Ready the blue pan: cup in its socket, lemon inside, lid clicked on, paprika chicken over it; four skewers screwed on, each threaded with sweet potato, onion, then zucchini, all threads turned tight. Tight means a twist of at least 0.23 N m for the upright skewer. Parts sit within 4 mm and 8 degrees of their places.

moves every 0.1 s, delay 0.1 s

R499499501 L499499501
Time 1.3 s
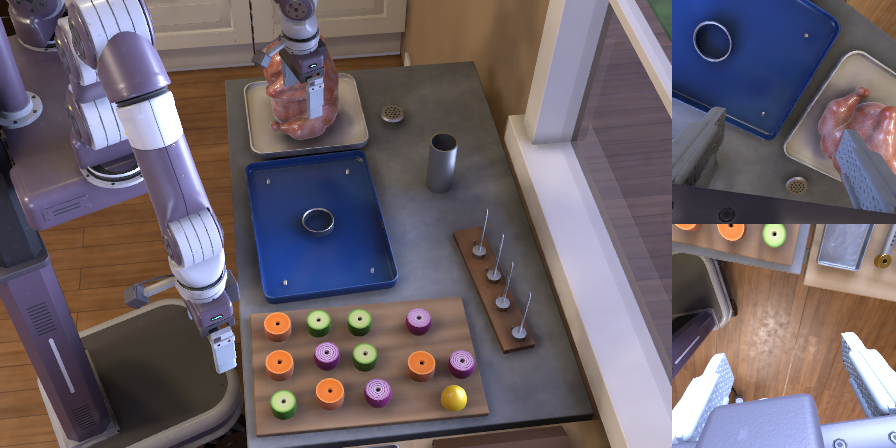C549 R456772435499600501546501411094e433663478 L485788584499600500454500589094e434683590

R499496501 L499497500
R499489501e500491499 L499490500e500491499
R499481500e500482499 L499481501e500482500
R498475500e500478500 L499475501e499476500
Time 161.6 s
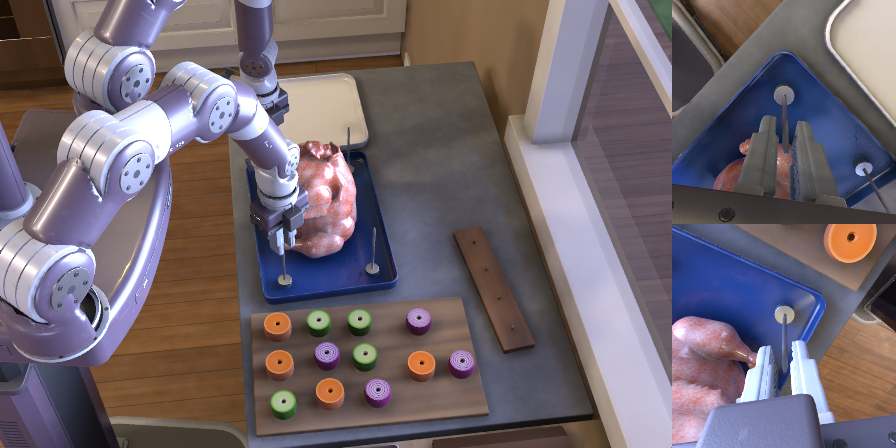C549 R477815514500600500442501418016e454698482 L466816580500600501558499581016e459689571

R499499499500444500500 L498499498499445499500
R499499499500444499500 L499499498499446500500
R499499499500444499500 L499500499499445500500
R500499499499445499500 L499499499500445500500
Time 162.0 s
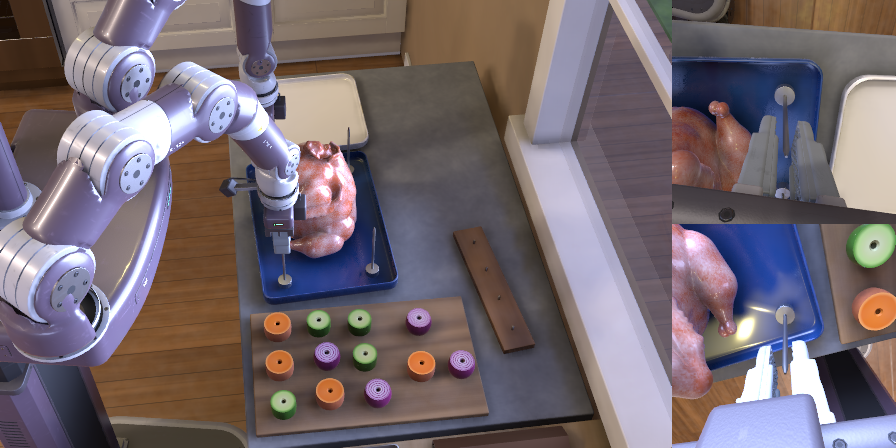C549 R477814514500600501521501402016e454698482 L466816580500600500480500598016e460689572

R500499499499444499500 L498499498500445499500
R499499498500444499500 L498499498500445499500
R499499498500444500500 L498499499500445500500
R499499499500445500500 L499499499500446500500
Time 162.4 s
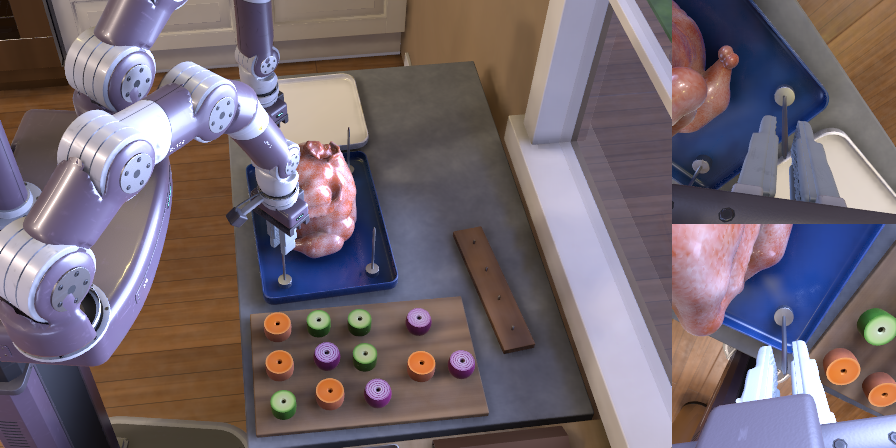C549 R477814513500600501586500449016e454698482 L466816580500600500414500551016e460689572

R499499500500445499500 L499499499500445499500
R499499499500444499500 L499499499500445499500
R499499499499444499500 L499499499500446499500
R500499499500445499500 L499499499499446499500
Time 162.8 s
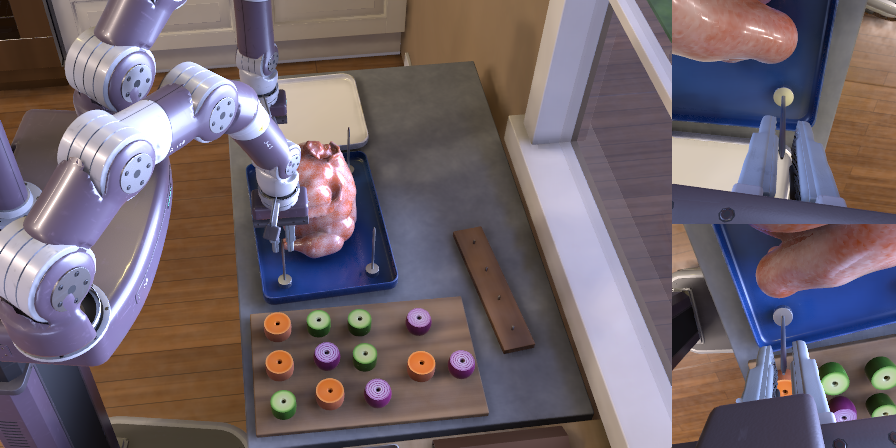C549 R477814513500600500596500529016e454698482 L465816580500600501404500472016e459689572

R499499499500445499500 L500499499499445500500
R499499499500445499500 L500498500500445500500
R499500499500444499500 L499499499500445500500
R500499499500445499500 L499499499500446499500
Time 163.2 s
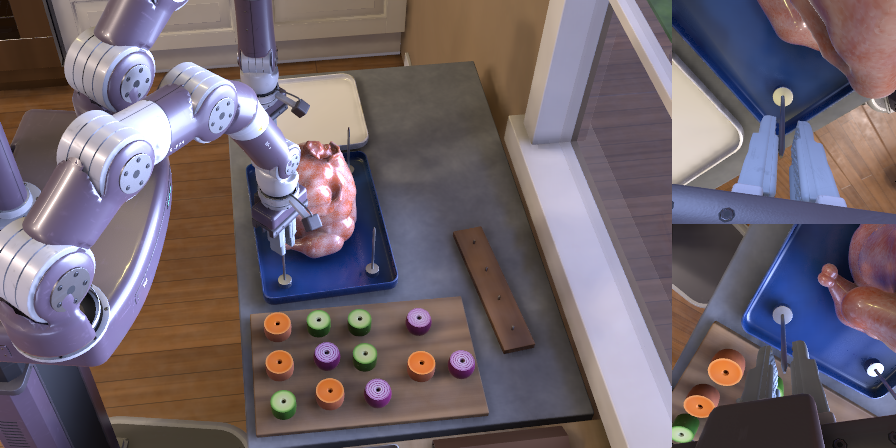C549 R477814514500600500544500590016e454698482 L466816580500600500455500411016e460689572

R499499499500444499500 L498499499500445499500
R499499499500455499500 L498499499500456499500
R499499499500476500500 L499499499500477500500
hold
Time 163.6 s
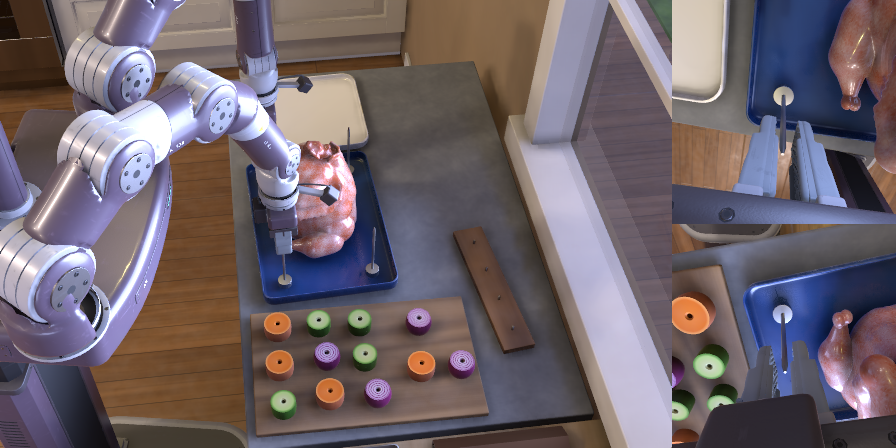C549 R477815513500600501475500597016e454698482 L465816580500600500523500403016e460689572

L499499499500500500500
hold
hold
R498499499500500500484 L499499498500500500484
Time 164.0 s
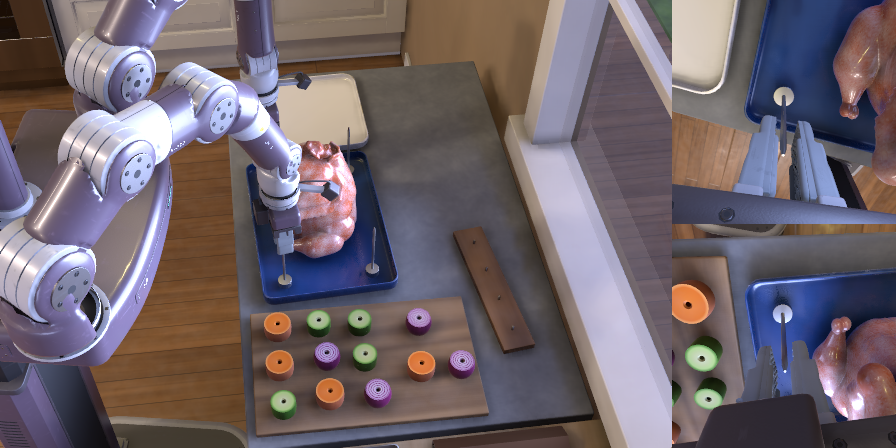C549 R477814513500600501474499596016e454698482 L466816580500600500525500403016e460689572

hold
hold
hold
R500499499500510500500 L499499498501511500500
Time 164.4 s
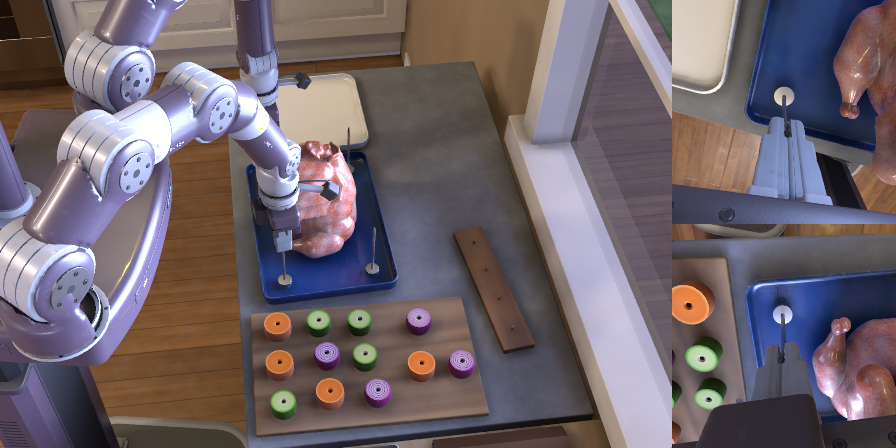C549 R477814513500600500473500596004e454698482 L466816580500600500525500403004e460689572

R500499498500532500500 L499499498501532500500
R499499498500549500500 L499499499501549500500
R499499499500555500500 L499499498501556500500
R499499499501556500500 L499499498501557501500
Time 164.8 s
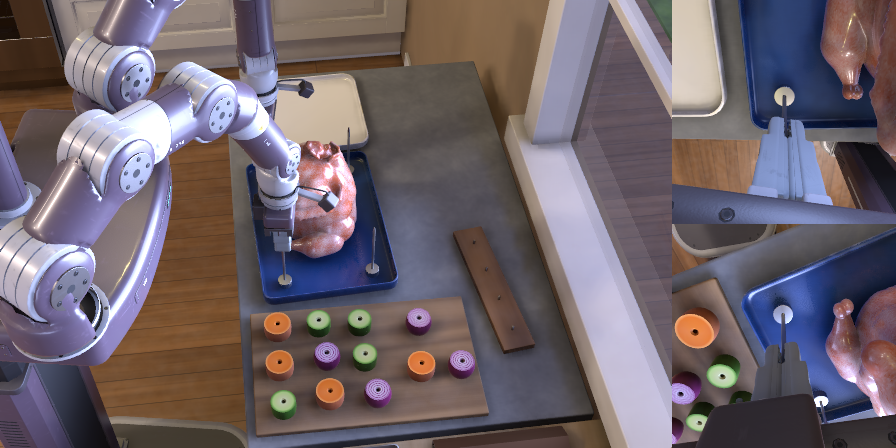C549 R477814513500600500524500597004e454699482 L466816580501600500475500403004e459689572

R499499499501556500500 L499499498501556501500
R499499499501555500500 L499499498501555500500
R499499499501555500500 L499499498501556500500
R499499500501556500500 L499499498501557500500
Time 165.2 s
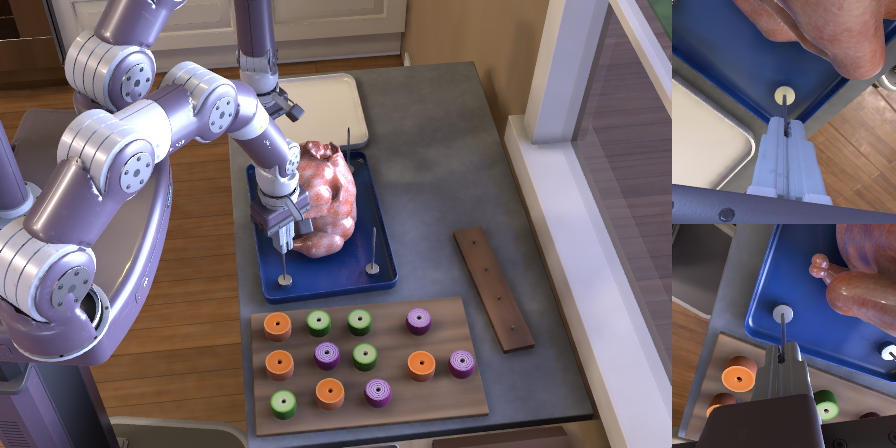C549 R477814513500600499587500549004e454698482 L466816580500600500412500453004e459689572

R499499500501556500500 L499499498501556500500
R499499500501556500500 L499499498500556501500
R499499500501556500500 L499499498500556501500
R500499500501556499500 L499499497500556501500
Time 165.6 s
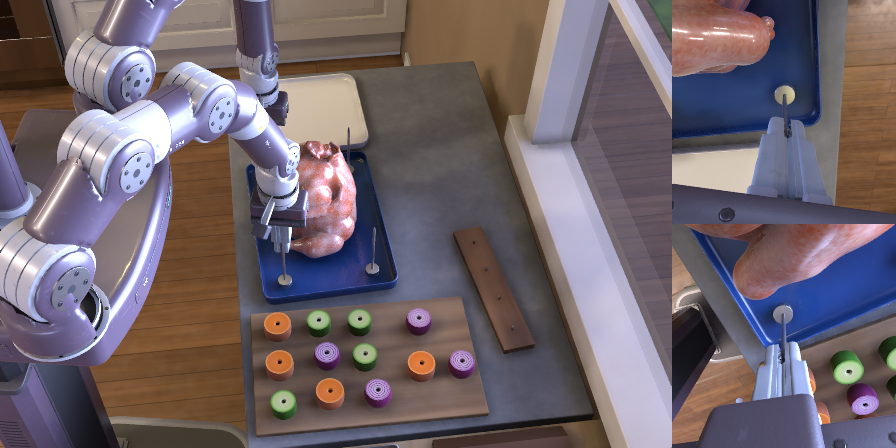C549 R477815513500600499595500469004e454699482 L466816580500600500406500533004e459689571

R500500500501556499500 L499499497501556500500
R500499500501556499500 L499499497500556500500
R500499500501555499500 L498499497500556501500
R500499500501555500500 L498499498501556501500e500501499
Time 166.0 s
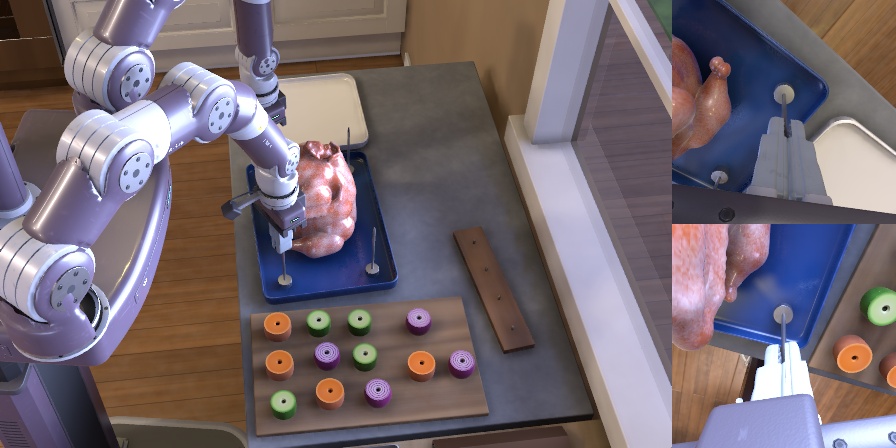C549 R477815513500600499541499409004e454699482 L466816580501600500460500592004e460689572

R500499500501556500500 L498499498501556501500
R500499500501556500500 L498499498501556501500
R500500500501555499500 L498499498501556501500
R499500499501556499500 L498499498501556501500
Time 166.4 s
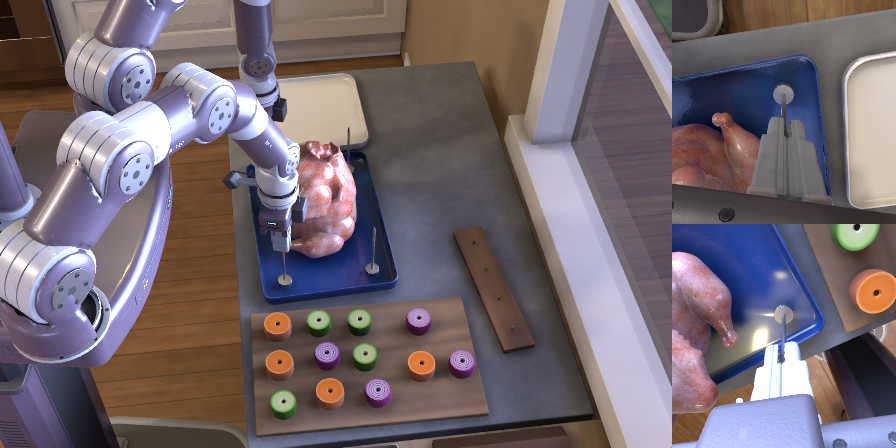C549 R477815514500600499462499408004e454699482 L466816580501600500540499592004e459689572

R499499499501556500500 L498499498501556501500
R499499499501556500500 L499499498501556501500
R499499499501555500500 L499499498501556501500
R499499499501545500500 L499499498501546500500
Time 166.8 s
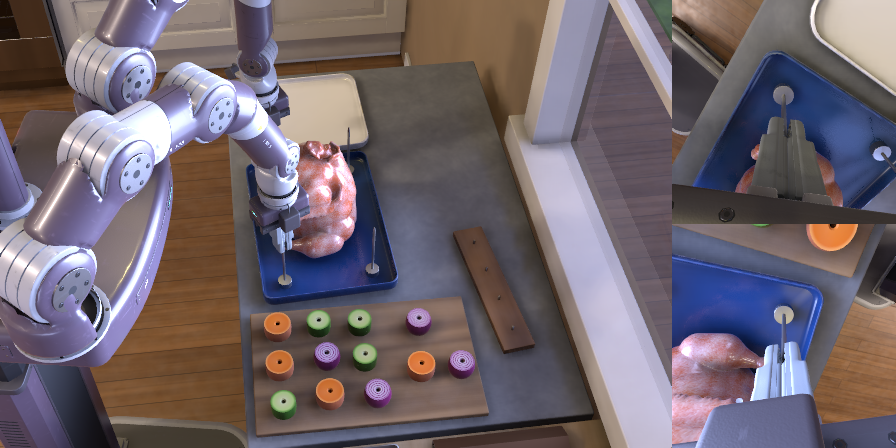C549 R477815514500600499406500466004e454699482 L466816580500600500595500533004e460689572

R499499499501524500500 L499499498501524500500
hold
hold
R499499499500500500500
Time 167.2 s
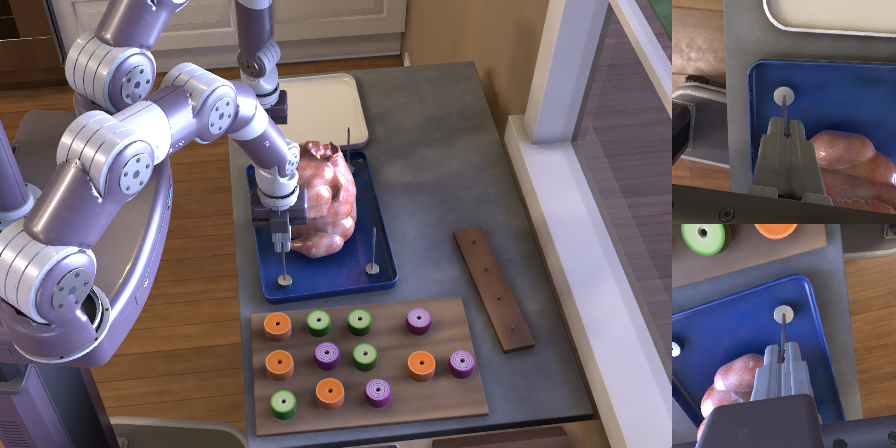C549 R477815514500600500400500497004e454699482 L466816580500600500600500502004e460689572

hold
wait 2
R499499499500500500536 L499499498500500500537
hold
hold
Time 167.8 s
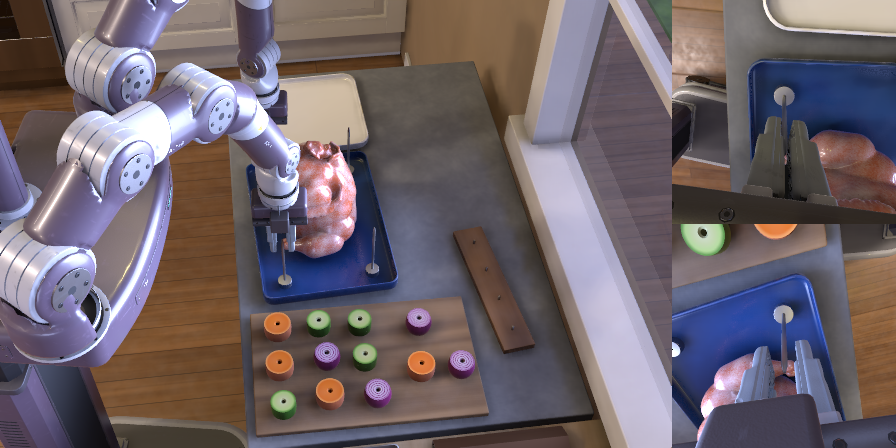C549 R477815514500600500400500497040e454699482 L466816580499600500600501501039e460689572

hold
L498499499500499500500
R499503500504491500500 L499499499500485499500
R499508500509478501500 L499500499500464499500
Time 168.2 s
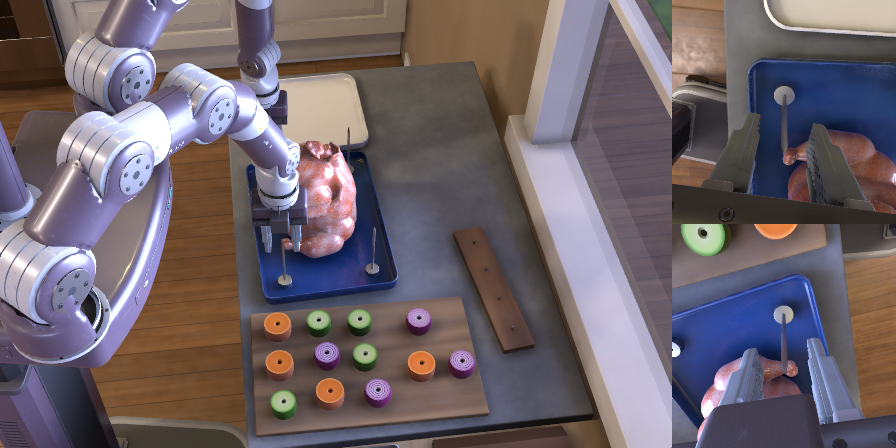C549 R477815514500600502400500492040e454699482 L466816580500600500600500510041e460689572

R499511498511471502500 L499499499500451499500
R500511499512469503500 L499499498500449499500
R500512499512468505500 L499499498500449499500
R500512499511467506500 L498500499499449500500
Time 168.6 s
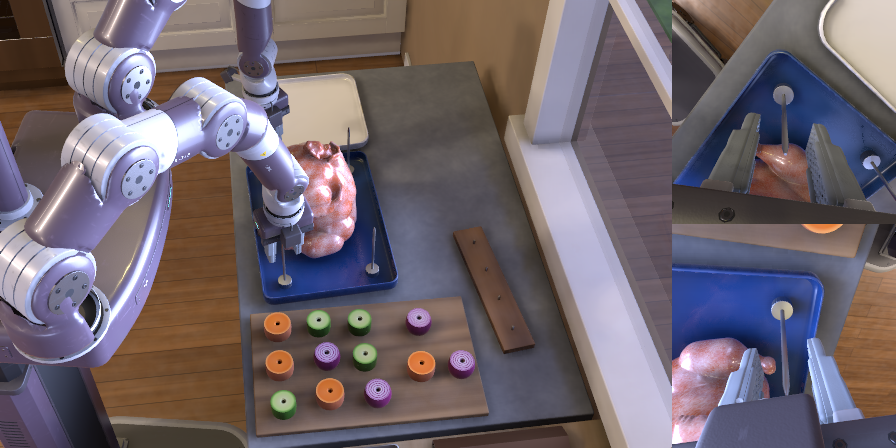C549 R477821514490598516414500450040e459704477 L466816580501600500566499575041e459689571

R499512499510467507500 L499503500501452503500
R499512500509468508500 L499508499502457508500
R499517499507475507500 L499510498502460510500
R500524499504486504500 L499510498500461511500
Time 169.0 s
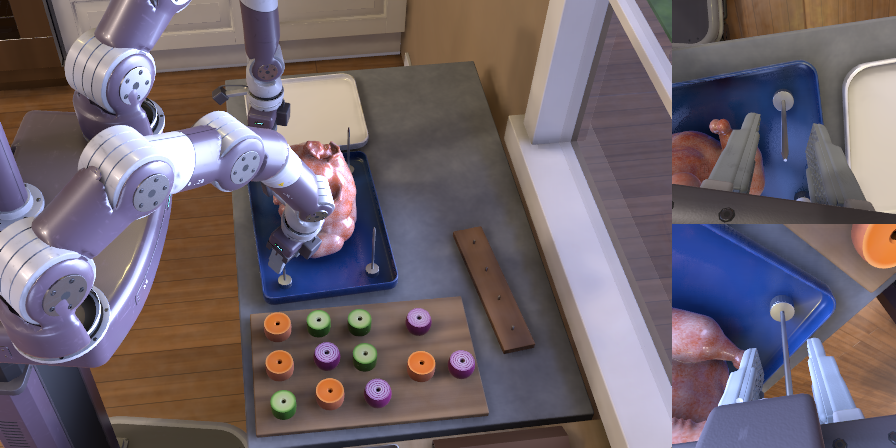C549 R477827514471594520443500418040e464717473 L466819580491600500505500600041e463693570

R499526499501494502500 L498510499498461511500
R499524499 L498511499497461511500
R499520499 L498511499495461510500
R499514499501500499500 L499510499494461509500
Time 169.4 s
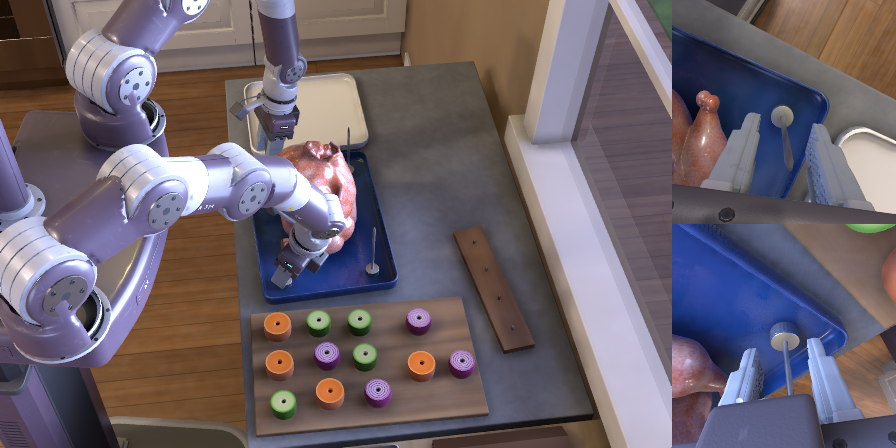C549 R477838514468593519448499415040e464730473 L465824580477596486449500586041e466701573

R499507499 L500514499494467507500
R499502499 L500521499495477505500
L499526499497487502500
L499527499
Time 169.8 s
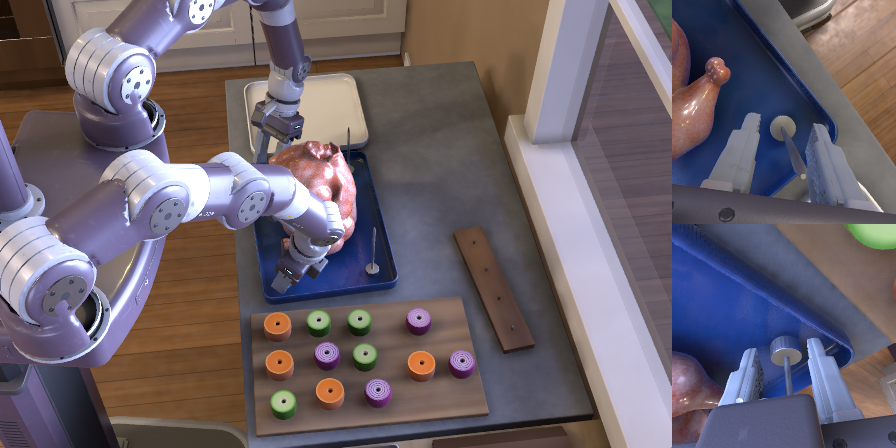C549 R477840514468593520448500414040e464732472 L466833580477593470421500561041e464714577

L499522499
R499499499 L499515499
L499508499
L499503500
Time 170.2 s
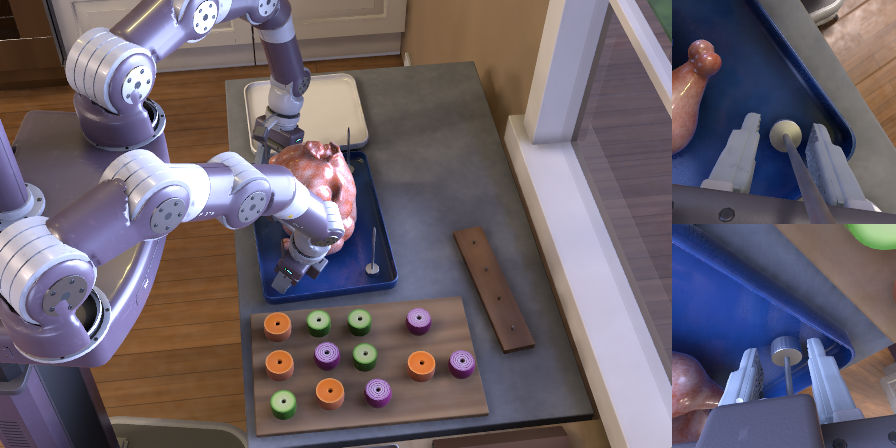C549 R477840514468593520448500414040e464732472 L466841579478593470421500561041e464722577

hold
hold
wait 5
R498500499
R498501498
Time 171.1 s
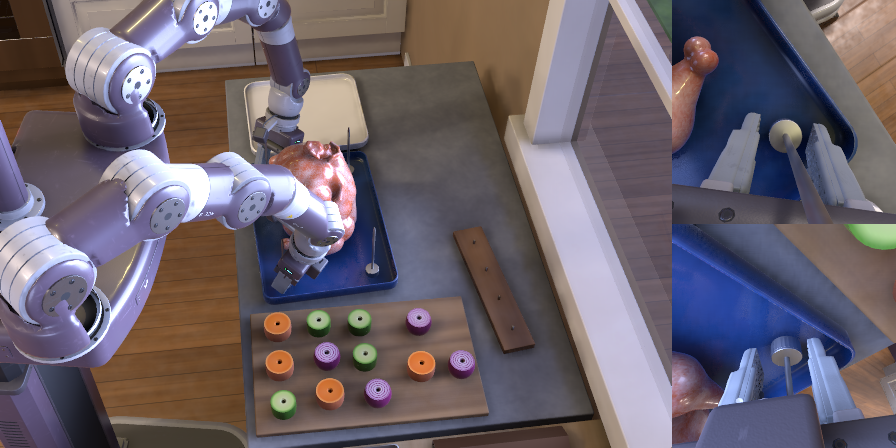C549 R477840514468593520448500414040e464732472 L466841580478593471421500561041e464722577

R498501498
R499500499
hold
hold
R499499499500500500460 L499498500500500500460
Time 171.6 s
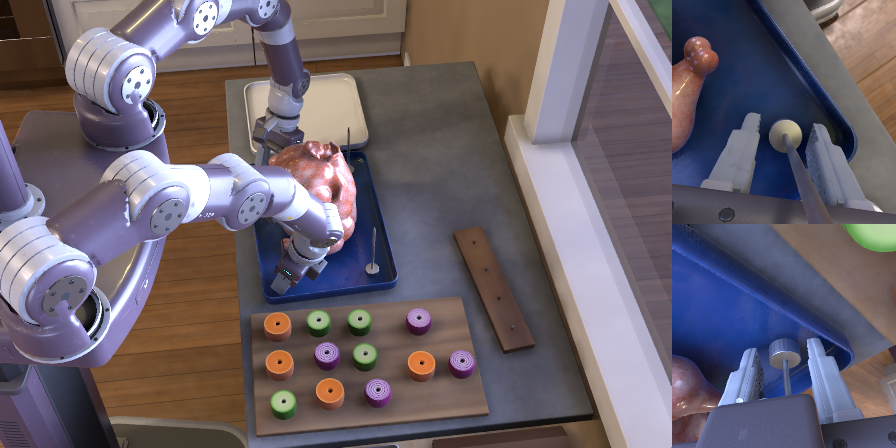C549 R477840514468593520448500414040e464732472 L466841580478593471421500561041e464722577

hold
hold
R499499499500501500500 L499499499500501500500
R499499499500506500500 L499499499500506500500
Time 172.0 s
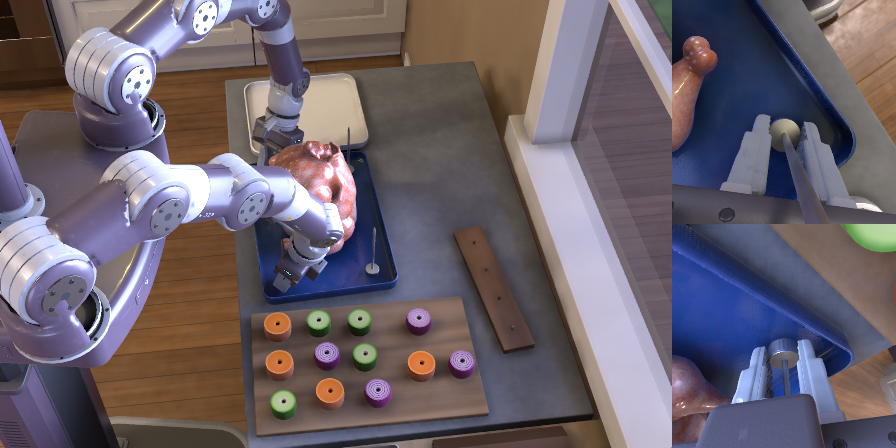C549 R476840513468593519448500415025e464732472 L466841580478593471421500561025e464722577

R499499499500512500500 L499499499500512500500
R499499499500515500500 L499499499500515500500
R499499499500515500500 L500499499500515500500
R499499499500514500500 L500499499500514500500
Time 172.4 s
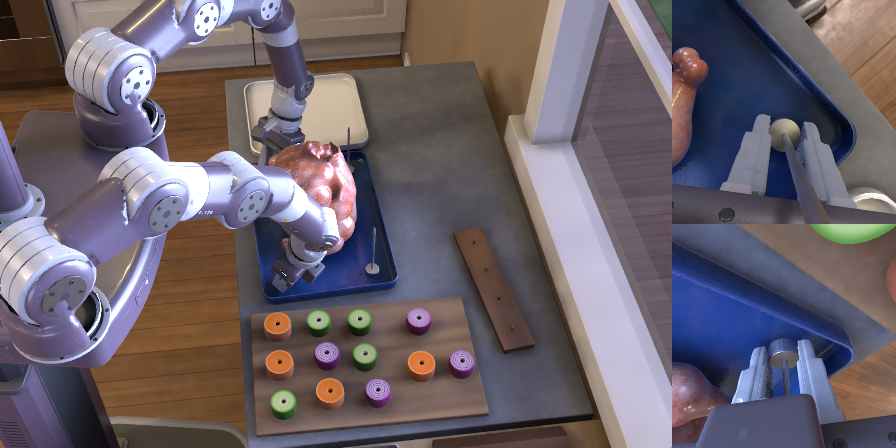C549 R476840513472593525434500425025e464729471 L466841580473593475433500574025e466722575

R499499499499514501500 L500499499500515500500
R499499499500515501500 L500499499501515500500
R499499499500515500500 L500499499501515500500
R499499499499514500500 L500499499500515500500
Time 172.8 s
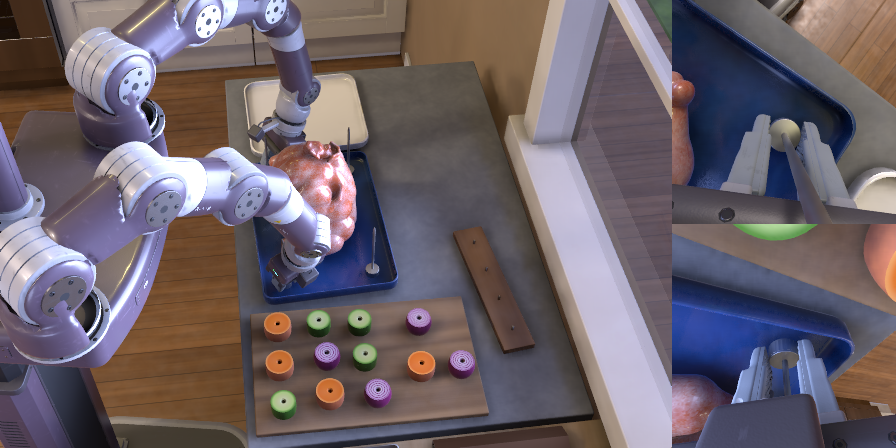C549 R477840513478593531419500441025e463727471 L466841580468593482450500587025e469722573

R499499499499514500500 L500499499500514500500
R499499499500515500500 L500499499500514500500
R499499499500514500500 L500499499500514500500
R499499499500508501500 L500499499500509500500
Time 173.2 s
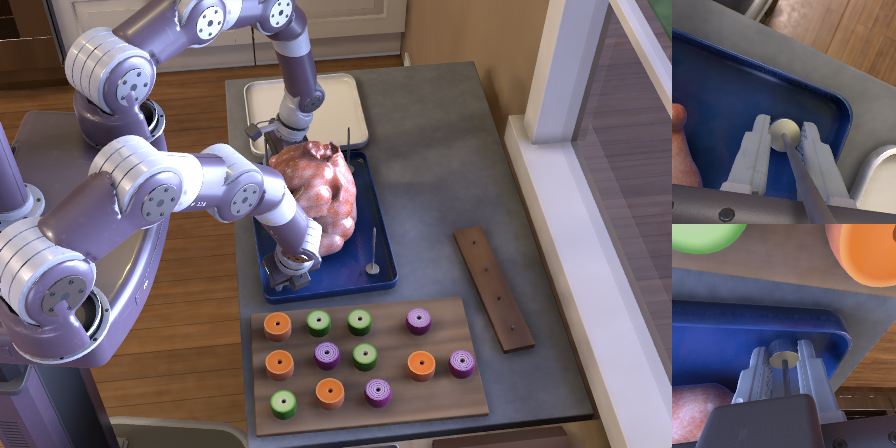C549 R477840513485593534408500460025e461725470 L465841580464593489470500595025e471721570

hold
hold
R499499499500500500515 L500499499500500499515
hold
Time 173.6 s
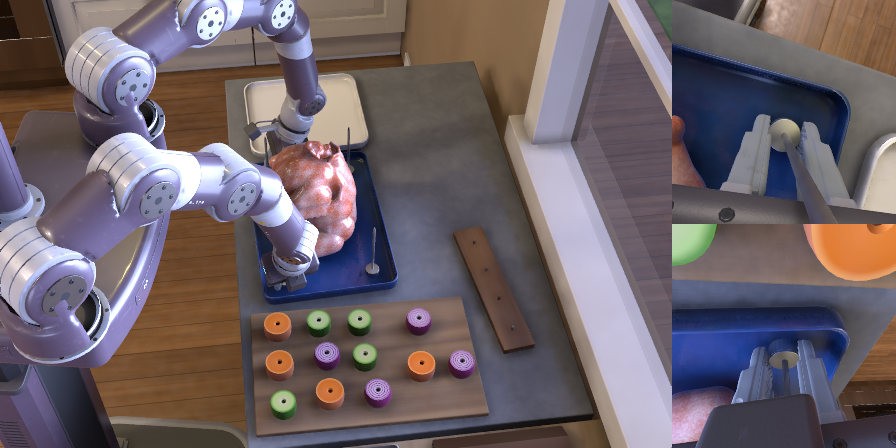C549 R477840513487593535407500465025e461725470 L466841580464593491475500597030e471721570

hold
hold
R498499499500498500500 L498499499500498500500
R498499499500488500500 L499499499500488500500
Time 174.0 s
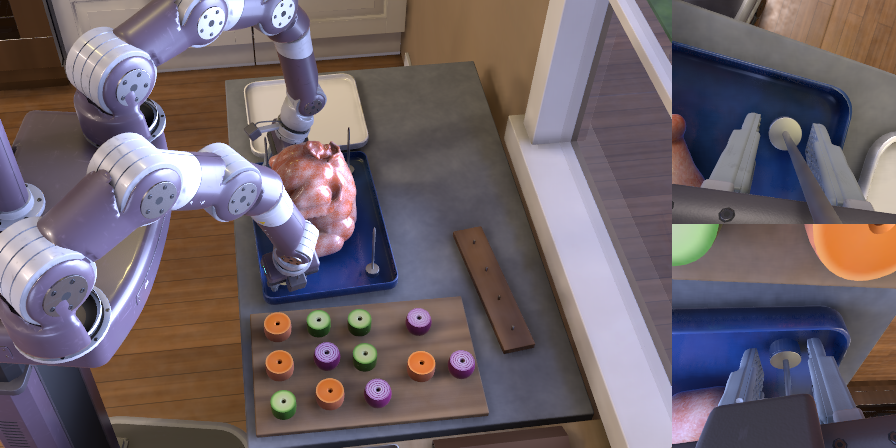C549 R477840513486593535407500464040e461725470 L466841580464593491475500597040e471721570

R499499499500477500500 L499499499500477500500
R500499499500471500500 L499499499499471500500
R499499499500470499500 L499499499499470500500
R499499499500470499500 L499498499500470500500
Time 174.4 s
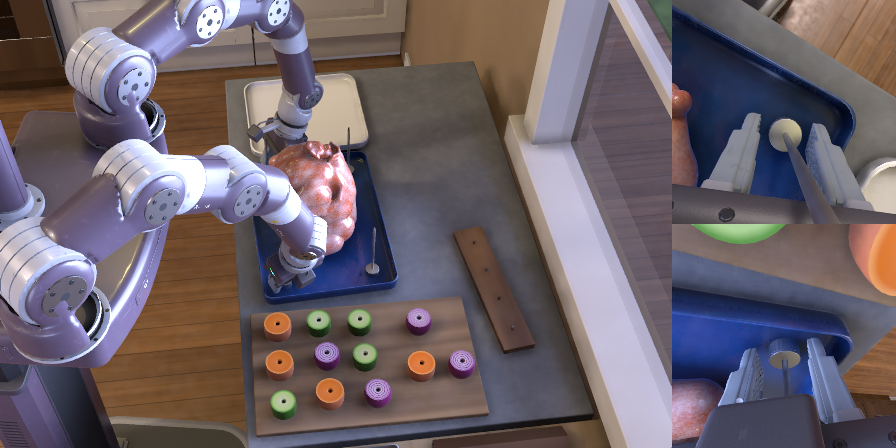C549 R477840513475593528424500435040e464728472 L466841580469593479444500583040e467722574

R498499499500473500500 L499498500500473499500
R499499499500483500500 L499499499500483499500
L499499499
hold
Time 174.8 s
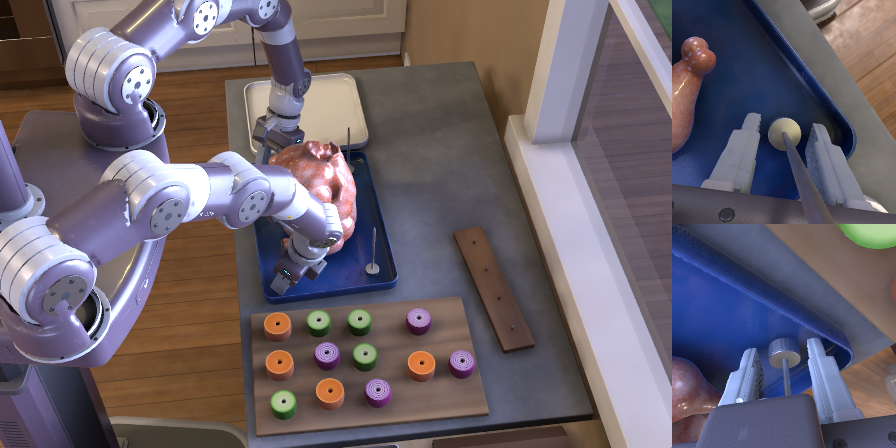C549 R476840513468593519448500414040e464732473 L466841580478593470421500561040e464722577

hold
R499499499500500500460 L499499499500500500460
hold
hold
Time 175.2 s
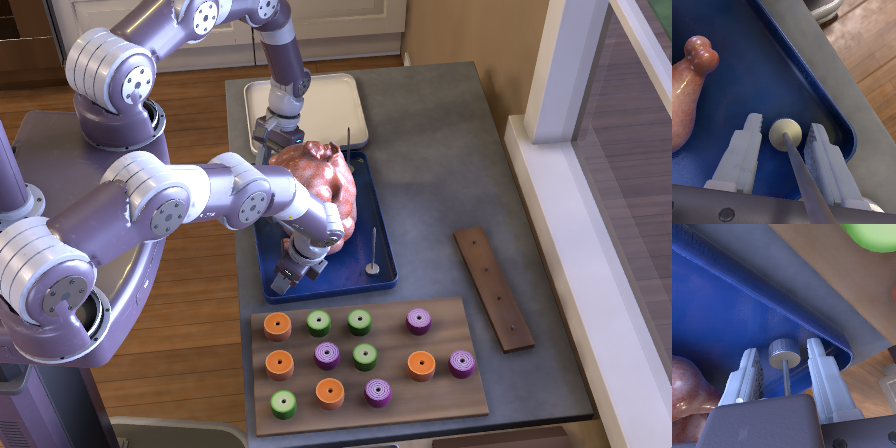C549 R477840513468593519449500414025e464732473 L466841580478593470421500561025e463722577

R499499499501502500500 L499499499500501500500
R499499499501507500500 L499499499500506500500
R499499499500512500500 L500499499500512500500
R499499499500514500500 L500499499500515500500
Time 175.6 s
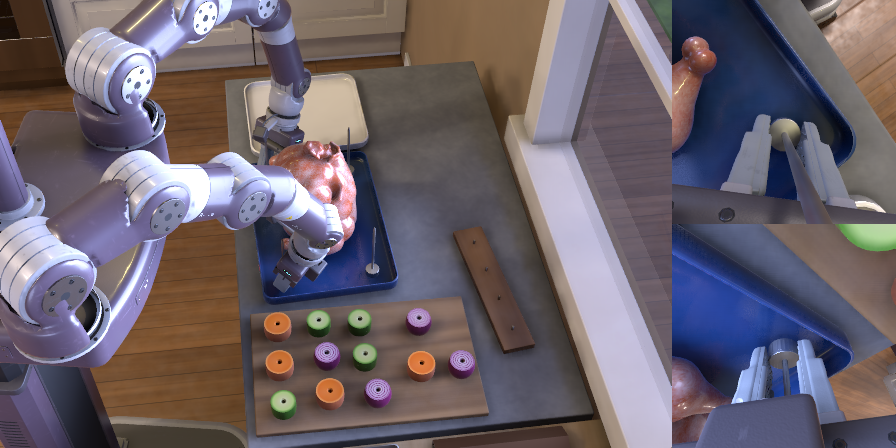C549 R477840513469593522443500418025e464731472 L466841580476593472425500566025e465722576

R499499499500514500500 L500499499500515500500
R499499499500515500500 L500499499500515500500
R499499499500515500500 L500499499500515500500
R499499499500515500500 L500499499500515500500
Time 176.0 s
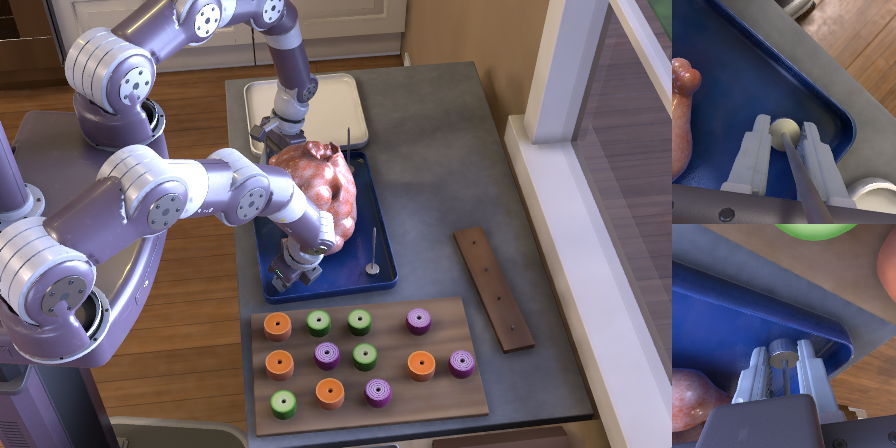C549 R477840513475593528426500433025e464728471 L466841580470593478441500581025e467722574

R499499499500514500500 L500499499500515500500
R499499499500514500500 L500499499500515500500
R499499499500514500500 L500499499500515499500
R499499499500515500500 L500499499500515499500
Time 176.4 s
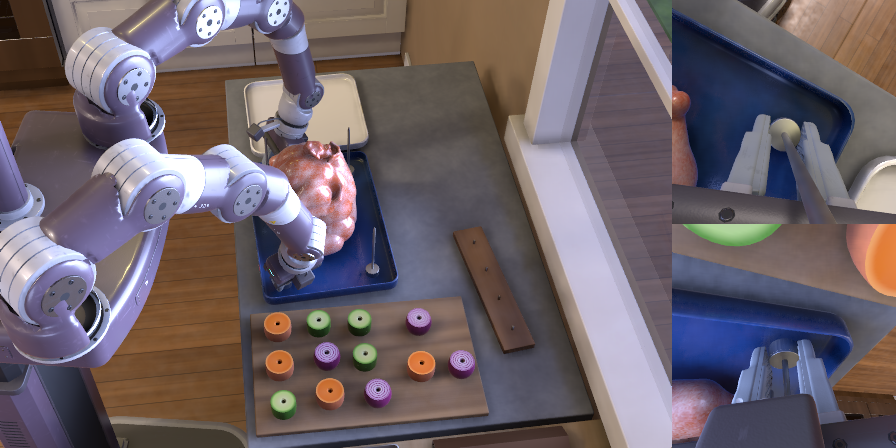C549 R477840513482593533413500450025e462726471 L466841580465593485460500592025e470722572

R499499499500514500500 L500499499500514500500
R499499499500508500500 L500499499500509500500
hold
L500499498500502499500
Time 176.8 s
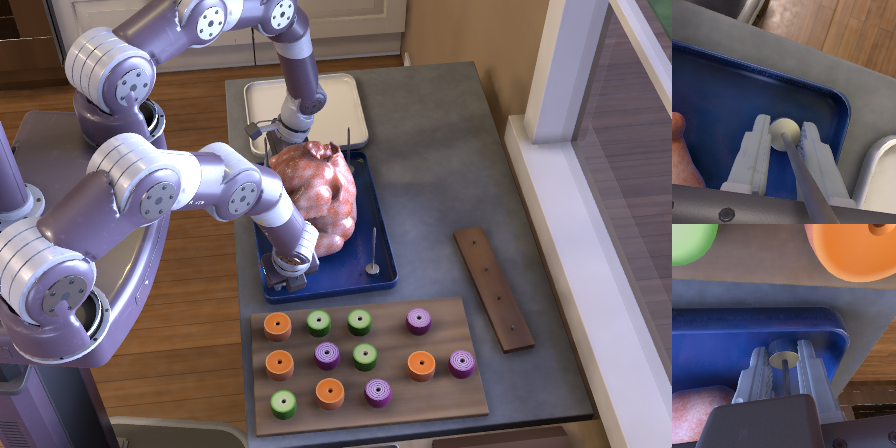C549 R477840513487593535406500465025e461725470 L466841580463593490474500596025e471721570

R499499499500500500500
hold
R499499499500500500515
hold
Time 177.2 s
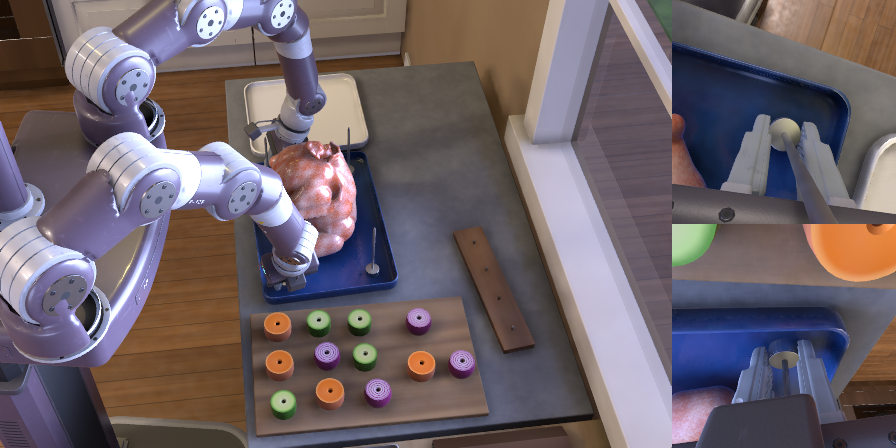C549 R477840513487593535406500465025e461725470 L466841580464593490474500597025e471721570

hold
hold
R499499499500498500500
R499499499500488500500
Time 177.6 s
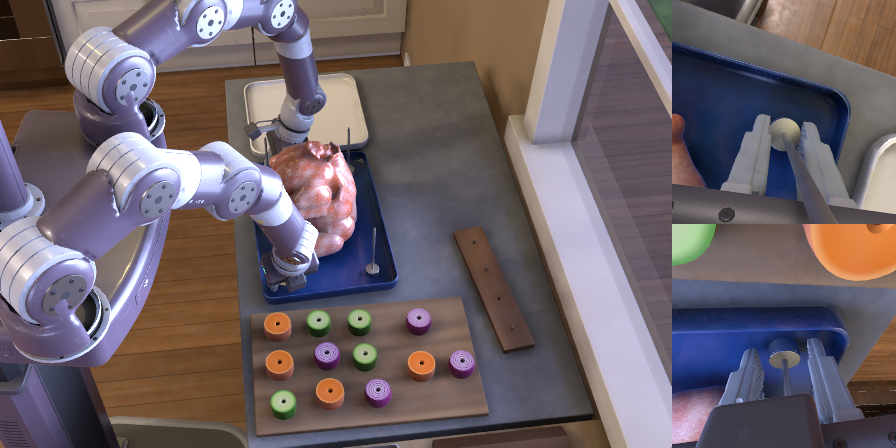C549 R477840514487593535407500464040e461725471 L466841580464593490474500597025e471721570

R499499499500477500500
R499499499500471500500
R499499499500470500500
R499499499500470500500
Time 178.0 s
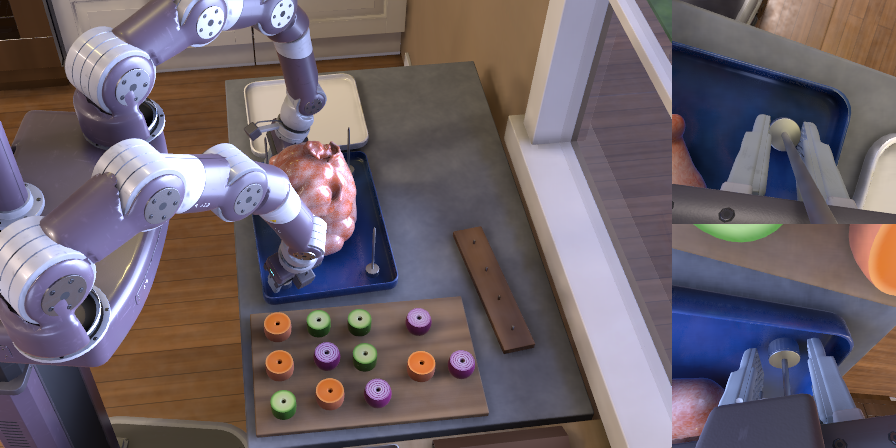C549 R476840514476593528424500435040e464728472 L466841580464593490474500597025e471721570

R499499499500472500500
R499499498500483500500
R499499498500494500500
hold
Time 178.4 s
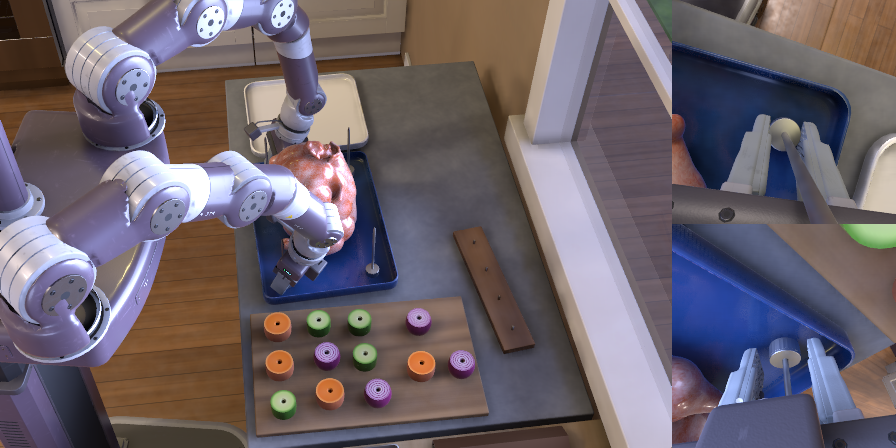C549 R476840513468593519448500414040e464732473 L466841580464593490474500597025e471721570

hold
R499499500500500500460
hold
hold
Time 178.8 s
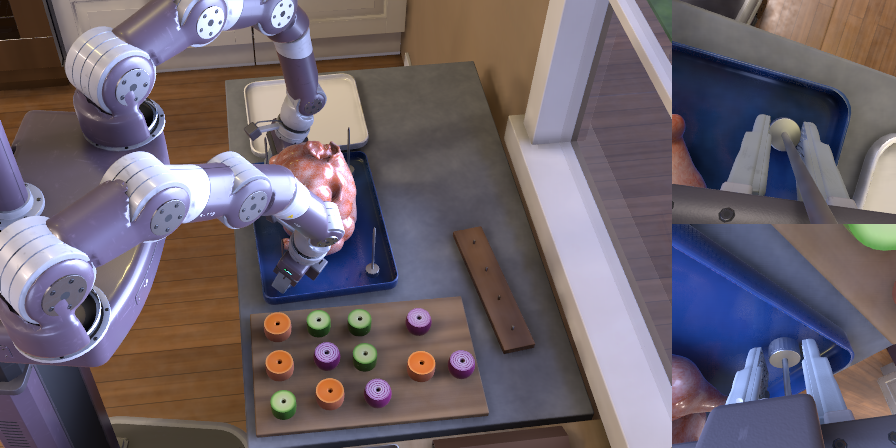C549 R476840514467593519449499414025e464732473 L466841580464593490475500597025e471721570

R500499499501502499500
R500499499501507499500
R500499499501512500500
R500499499500514500500
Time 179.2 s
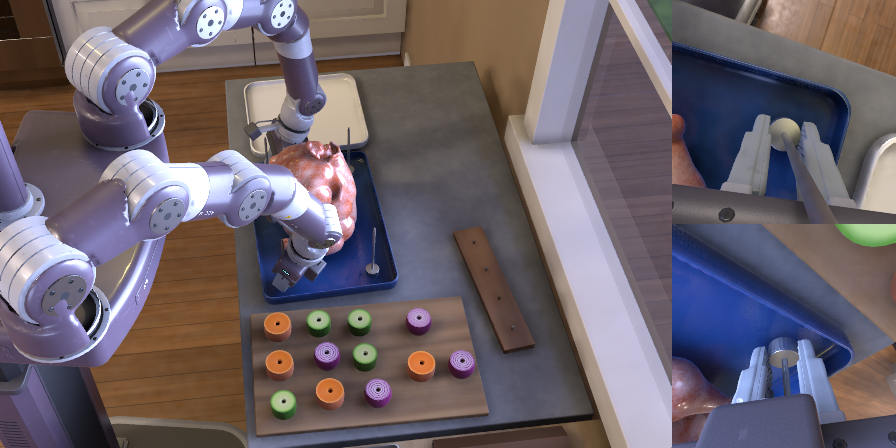C549 R476840514470593522441500419025e464730472 L466841580464593490475500597025e471721570

R500499499500515500500
R500499499500515500500
R500499499500514500500
R500499499500514500500
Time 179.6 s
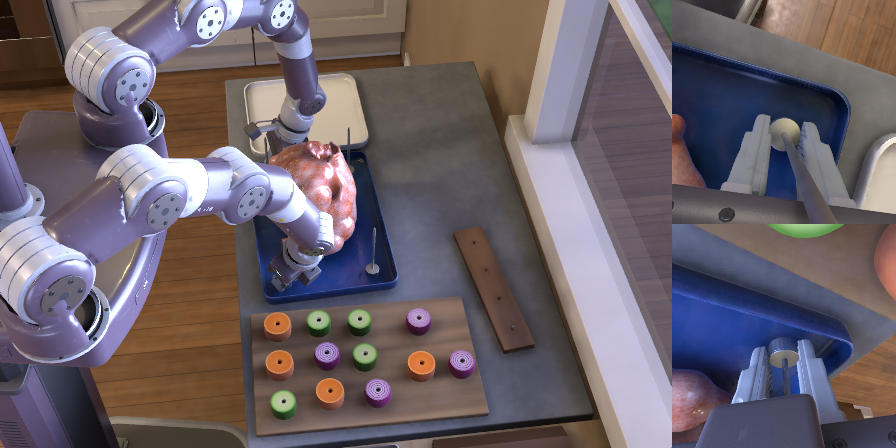C549 R476840514475593529425500434025e464728471 L466841580464593490475500597025e471721570

R500499499500515500500
R500499499500515500500e494497497 Le501501500
R500499499500515500500
R500499499500515500500
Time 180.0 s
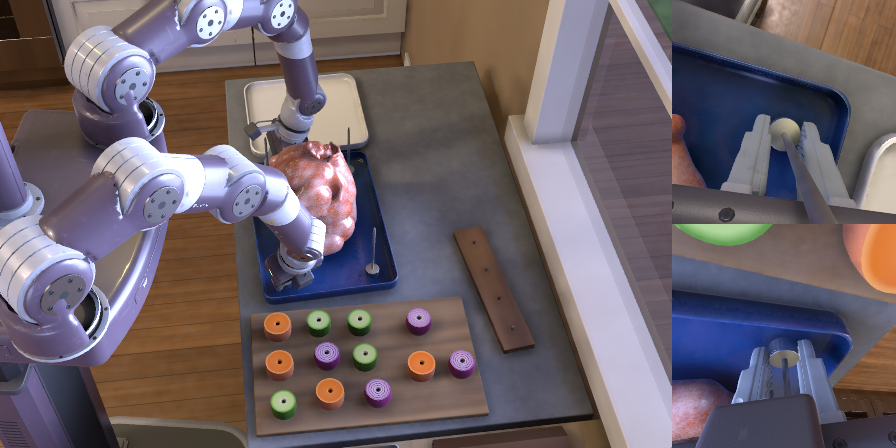C549 R476840514482592534412500452025e462726470 L466841580464593490475500597025e471721570

R500499499500514500500
R500499499499508500500
hold
hold
